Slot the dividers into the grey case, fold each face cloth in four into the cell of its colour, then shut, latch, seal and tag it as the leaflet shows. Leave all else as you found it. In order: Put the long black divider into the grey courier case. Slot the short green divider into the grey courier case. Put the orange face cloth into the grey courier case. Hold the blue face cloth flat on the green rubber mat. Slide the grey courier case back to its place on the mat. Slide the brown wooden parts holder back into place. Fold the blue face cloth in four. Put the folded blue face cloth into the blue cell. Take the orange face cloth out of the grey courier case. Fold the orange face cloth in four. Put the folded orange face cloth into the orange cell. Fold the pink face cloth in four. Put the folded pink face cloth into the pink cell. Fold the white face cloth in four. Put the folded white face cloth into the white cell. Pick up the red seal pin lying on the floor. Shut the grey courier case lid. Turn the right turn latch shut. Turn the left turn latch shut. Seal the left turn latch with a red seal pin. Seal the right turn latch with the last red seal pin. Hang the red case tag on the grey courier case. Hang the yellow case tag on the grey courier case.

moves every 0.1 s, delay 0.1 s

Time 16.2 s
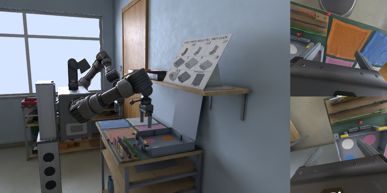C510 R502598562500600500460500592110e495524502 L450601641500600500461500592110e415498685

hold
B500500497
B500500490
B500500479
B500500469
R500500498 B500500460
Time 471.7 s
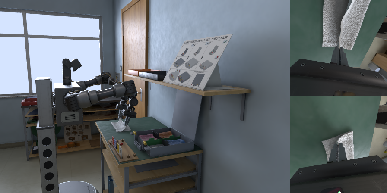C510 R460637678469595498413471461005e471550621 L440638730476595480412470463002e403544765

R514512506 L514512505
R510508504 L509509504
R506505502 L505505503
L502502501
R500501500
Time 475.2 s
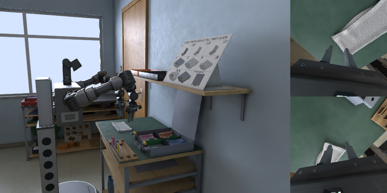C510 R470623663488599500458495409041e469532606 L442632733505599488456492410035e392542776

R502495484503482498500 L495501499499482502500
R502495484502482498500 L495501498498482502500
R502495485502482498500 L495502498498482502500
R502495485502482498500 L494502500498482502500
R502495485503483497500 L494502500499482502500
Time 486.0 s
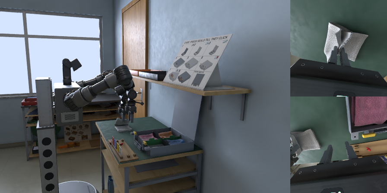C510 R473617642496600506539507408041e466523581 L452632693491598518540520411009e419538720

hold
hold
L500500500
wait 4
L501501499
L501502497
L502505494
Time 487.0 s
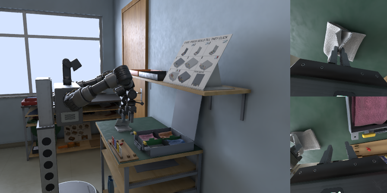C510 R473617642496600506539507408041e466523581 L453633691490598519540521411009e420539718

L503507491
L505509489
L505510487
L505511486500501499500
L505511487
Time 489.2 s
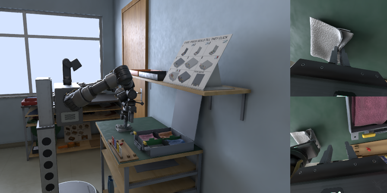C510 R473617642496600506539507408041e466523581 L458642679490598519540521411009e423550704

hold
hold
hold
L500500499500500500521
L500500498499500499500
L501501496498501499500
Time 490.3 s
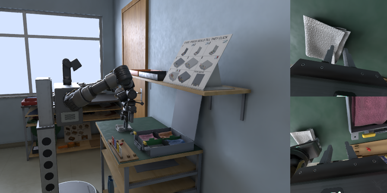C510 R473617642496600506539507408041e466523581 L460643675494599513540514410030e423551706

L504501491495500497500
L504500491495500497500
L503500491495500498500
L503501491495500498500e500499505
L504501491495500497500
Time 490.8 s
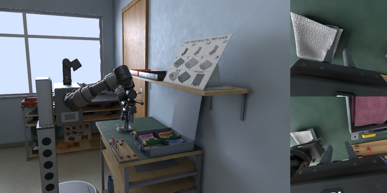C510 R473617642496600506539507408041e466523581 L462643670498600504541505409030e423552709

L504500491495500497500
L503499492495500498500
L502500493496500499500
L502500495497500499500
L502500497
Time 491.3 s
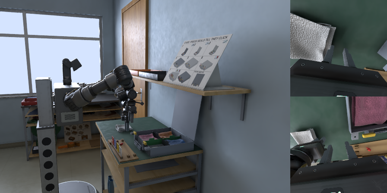C510 R473617642496600506539507408041e466523581 L463643666501600497541497409030e423552711

hold
hold
hold
L499496501
L499492502
R500500501500500499500 L498484503500500499500
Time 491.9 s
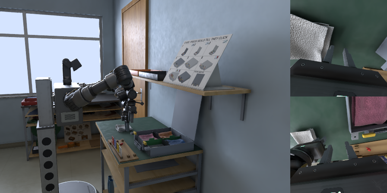C510 R473617642496600506539507408041e466523581 L464642666502600496541495409030e423551712

L497479505
R498500503 L495476511
R497500505499500500500 L492479518499499500500
R497502508 L489483525
R496503511499500499500 L486488531
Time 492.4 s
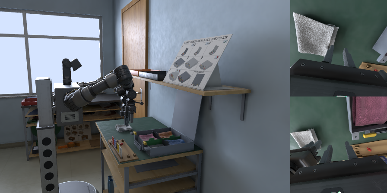C510 R472617644497600506540506408041e466522584 L461632671503600495541494409030e421544722

R496503511499500499500 L485490532
R495502510 L485490532
R496502510499500499500 L485490532499500500500
R495503511 L486490532
R495503514498500499500 L485491532e485491532
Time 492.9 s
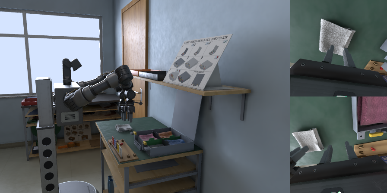C510 R470619649499600504540504408041e466523591 L453627688504600494541493409030e415539741

R494504516 L485492532e484491530
R492505519498500499500 L484493532500501500500e482492532
R490506522498500499500 L484495532499501500500e481495533
R490506525497500499500 L484496533
R490507526497500499500 L484496533499500500500
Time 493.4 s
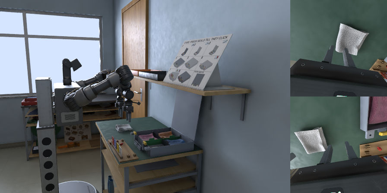C510 R467621657500600501540501408041e466523601 L446623703504600493540492409030e407536754

R490507525497500498500 L484495532
R489507524497500498500e492501534 L484495531499501500500
R489506524497500499500 L484496532
R489506525498500499500 L483496533
R490507525498500499500 L483496533499500499500
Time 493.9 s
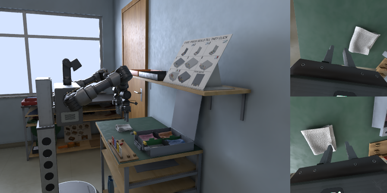C510 R461624671502600495540494408041e463525619 L438621720504600491540490409030e395536770

R490508525497500498500 L484496532
R489509526497500498500 L484498532e472499523
R489510526497500498500 L483499532e472499521
R490510525496500498500 L483499531499500500500e471502521
R490511525496500498500 L483499531e470504521
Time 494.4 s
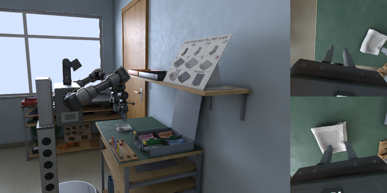C510 R455629685506599489539488409041e455530640 L428620738506599490540489409030e377536785

R489511526496500498500 L483500532499500500500e470504519
R489511525497500498500 L484500532499500500500
R491510522497500498500 L486500528499500499500
R492509518497500499500 L488500523
R495506513 L491500516
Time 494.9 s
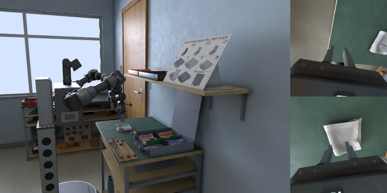C510 R450635697508598483539481410041e447535654 L420620753506599488539486409030e365538793

R497503507 L494500510
R499502503500500499500
hold
hold
hold
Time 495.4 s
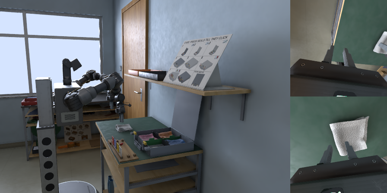C510 R449637701510598481538479410041e443538659 L417620757507599488539486409030e360539795

hold
R501501499
R501503499
R500506499
R500507499
R500508498499501500500
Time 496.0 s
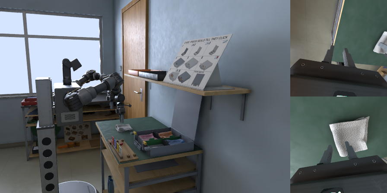C510 R449638701510598481538479410041e443539659 L418620757507599488539486409030e360539795

R501508498
R500508498
R500508499
R501508499
R501508499499501500500
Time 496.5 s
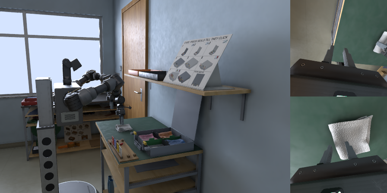C510 R449642700509598480538478410041e444542660 L418620757507599488539486409030e360539795

R500506499
R500504499e503506499
R500502499e505507498
L500499500
hold
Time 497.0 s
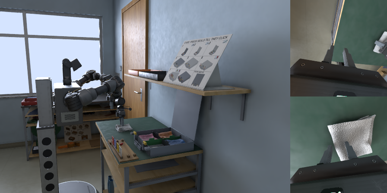C510 R449645699509597479537477410041e445546660 L418620757507599488539486409030e360539795

hold
R500501500
L500500500
R500502499
R500503499
R500504499
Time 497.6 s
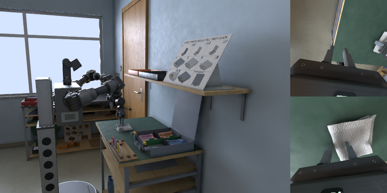C510 R449645699509597479537477410041e445546660 L418620758507599488539486409030e360539795

R501503499
R501503499
hold
hold
R500502499
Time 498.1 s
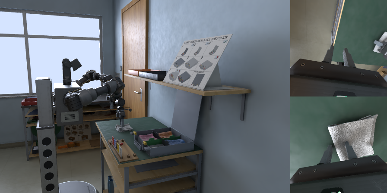C510 R449647699509597479537477410041e445547660 L417620758507599488539486409030e360539795

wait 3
R501502498501500500497
hold
R501502497501500501500
hold
R501502498501500501497
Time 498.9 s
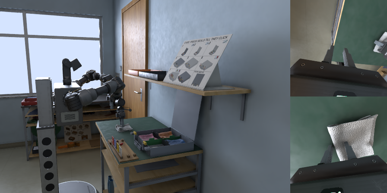C510 R450647699509598480537479410037e446547659 L417620758507599488539486409030e360539795

R501502498
R501502498502500501497
hold
R501502498501500501497
R501503498501500500500
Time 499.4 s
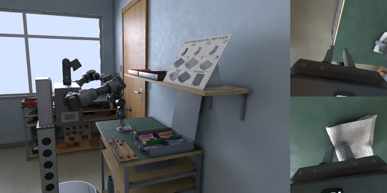C510 R450647698508598482537480409031e448547657 L417620758507599488539486409030e360539795

R501503498502500500497
hold
R501503498501499501497
R501503498501499501500
R501503499502500501497
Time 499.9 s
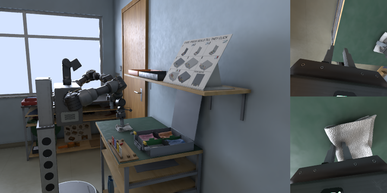C510 R450647697508598483537482409023e449546656 L417619758507599488539486409030e360539795

R501503498
R501503498501500501497
R501503498501500501500
R501503498
R501503497501500501500
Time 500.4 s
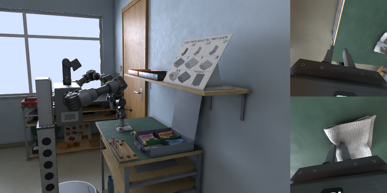C510 R450646697506599485537484409019e451546654 L417620758507599488539486409030e360539795

R501503497501500501500
R502503497501500500497
R502503497501500500496
hold
hold
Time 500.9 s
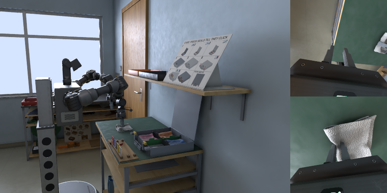C510 R450646697506599488537487408016e453545652 L417620758507599488539486409030e360539795

R501504497499500500497
hold
R502505497499500500497
hold
hold
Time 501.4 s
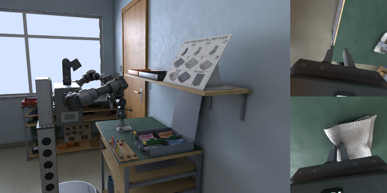C510 R450646697505599488538487408013e453545652 L417620758507599488539486409030e360539795

R502502496
R502499495
R503494494500500500497
R503488494
R503481495
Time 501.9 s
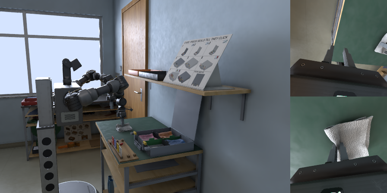C510 R451644695505599488538487408010e454544650 L418620758507599488539486409030e360539795

R502477495
R502476493501500500500
R503477492501499500500
R504477491501498501500
R505477491502498501500
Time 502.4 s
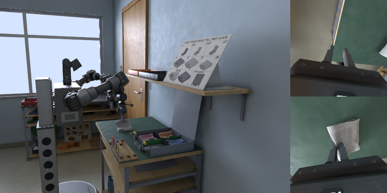C510 R453632692505599490539488408010e455536645 L418620758507599488539486409030e360539795

R504478491502498501500
R504478490502498501500
R504478490502498502500
R505478490503498502500
R504481491502498501500
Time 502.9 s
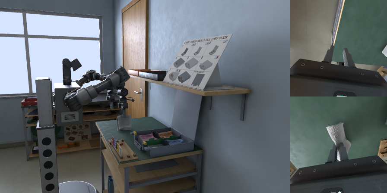C510 R455621687503600494542493410010e457528635 L418620758507599488539486409030e360539795

R503483493501499501500e499487487
R502488495501499501500e498490491
R501493497
hold
R500499500
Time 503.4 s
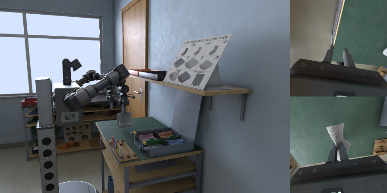C510 R456614684502600496544496410010e457522628 L417620758507599488539486409030e360539795

hold
R500499500
hold
hold
hold
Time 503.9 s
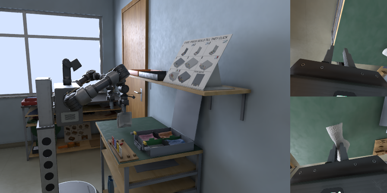C510 R456614684502600496544496410010e457522628 L418620758507599488539486409030e360539795

hold
hold
hold
hold
hold
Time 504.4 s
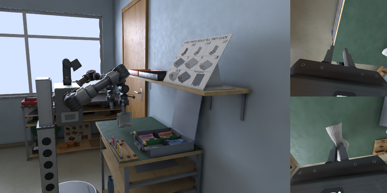C510 R456614684502600496544496410010e457522628 L418620758507599488539486409030e360539795

hold
hold
hold
hold
hold
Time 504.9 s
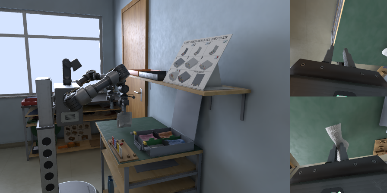C510 R456614684502600496544496410010e457522628 L418620758507599488539486409030e360539795

hold
hold
hold
hold
hold
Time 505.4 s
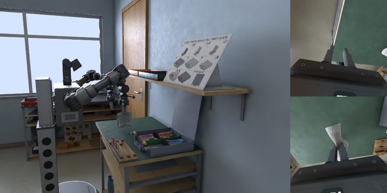C510 R456614684502600496544496410010e457522628 L418620758507599488539486409030e360539795

R502499497500498500500
R504497494499496499500
R508494489498493498500
R510491484498489498500
R513489480497486497500
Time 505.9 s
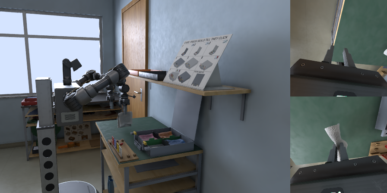C510 R459612680504600494552493415010e457520625 L418620758507599488539486409030e360539795

R516488477496485497500
R517487476496484497500
R517487476496484497500
R517487476496484496500
R517487476496484496500
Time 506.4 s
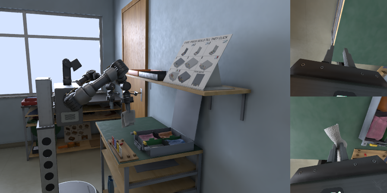C510 R468605668512599490573484434010e456513617 L418620758507599488539486409030e360539795

R518489476496484495500
R519491477496485495500e495488483
R521495477497485493500e497490483
R523498477497485492500e499493481
R525499477498486491500
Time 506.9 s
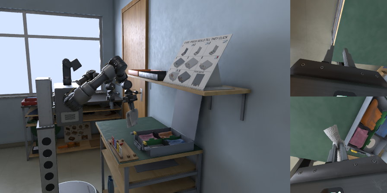C510 R479602656526596490586472457010e454508608 L417620758507599488539486409030e360539795

R525499478498486491500
R525499478498486490500
R524499478498486490500
R524499478498486491500
R524499478497486491500e510510469
